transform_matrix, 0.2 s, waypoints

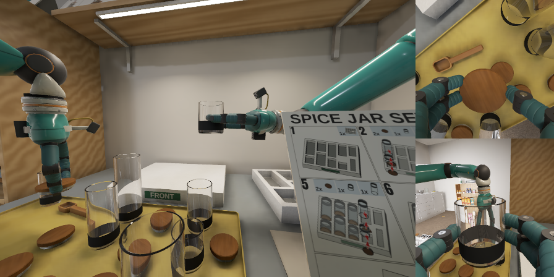R 517 -75 256, 1 100 3, 100 -1 1, 52, tips 0 -39 145, 12 30 146, -12 30 146. L 526 270 118, 6 0 -100, -82 -58 -5, 51, tips 0 34 144, 12 -34 146, -12 -35 146. Base. Camera 188 -13 236, 99 -14 -8, -14 -99 0
right matrix: -0.007 1.000 0.007 0.517 -0.031 -0.008 0.999 -0.075 1.000 0.007 0.031 0.256; gripper: 0.052; thumb: 0.000 -0.039 0.145; index: 0.012 0.030 0.146; middle: -0.012 0.030 0.146
left matrix: 0.574 -0.816 0.060 0.526 -0.818 -0.575 0.002 0.270 0.033 -0.050 -0.998 0.118; gripper: 0.051; thumb: 0.000 0.034 0.144; index: 0.012 -0.034 0.146; middle: -0.012 -0.035 0.146
base: 0.000 0.000 0.000

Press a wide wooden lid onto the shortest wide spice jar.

right matrix: -0.006 1.000 0.007 0.517 -0.023 -0.007 1.000 -0.075 1.000 0.006 0.023 0.256; gripper: 0.037; thumb: 0.000 0.000 0.131; index: 0.012 -0.004 0.133; middle: -0.012 -0.003 0.134
left matrix: 0.568 -0.822 0.043 0.529 -0.823 -0.569 0.003 0.333 0.022 -0.037 -0.999 0.047; gripper: 0.037; thumb: 0.000 -0.006 0.128; index: 0.012 -0.001 0.136; middle: -0.012 -0.001 0.135
